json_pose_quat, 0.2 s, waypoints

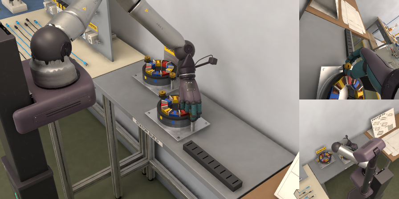R 492 -150 938, 1 0 -100, -47 -88 -1, 18, tips 13 29 125, 23 61 125, 6 62 126, -10 43 56, -22 42 51. Base. Camera -268 -969 1806, 46 67 -58, 81 -58 -2
{"arm": {"position": [0.492, -0.150, 0.938], "rotation": [0.002, -0.971, 0.241, -0.006], "gripper": 0.018, "thumb": [0.013, 0.029, 0.125], "index": [0.023, 0.061, 0.125], "middle": [0.006, 0.062, 0.126], "ring": [-0.010, 0.043, 0.056], "little": [-0.022, 0.042, 0.051]}, "base": [0.000, 0.000, 0.000]}

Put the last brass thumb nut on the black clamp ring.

{"arm": {"position": [0.491, -0.150, 0.937], "rotation": [0.000, -0.849, 0.529, -0.002], "gripper": 0.003, "thumb": [0.017, 0.046, 0.120], "index": [0.023, 0.056, 0.124], "middle": [0.006, 0.056, 0.123], "little": [-0.021, 0.042, 0.051]}}
